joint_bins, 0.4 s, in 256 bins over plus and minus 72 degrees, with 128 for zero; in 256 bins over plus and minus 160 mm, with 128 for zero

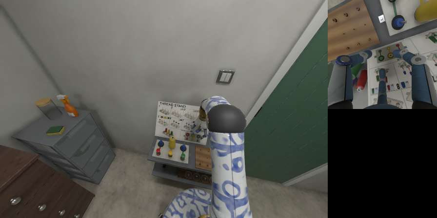R joints -24 36 -19 92 14 55 -46, 553 88 153, -1 1 -100, 71 71 0, 56, tips 0 -36 147, 32 18 147, -31 18 146. Torso joints 551. Base. Camera 21 176 785, 73 23 -65, 30 -95 0

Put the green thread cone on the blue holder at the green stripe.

146 137 128 113 130 134 116 100 128 128 128 128 128 128 128 128 128 128 128 128 128
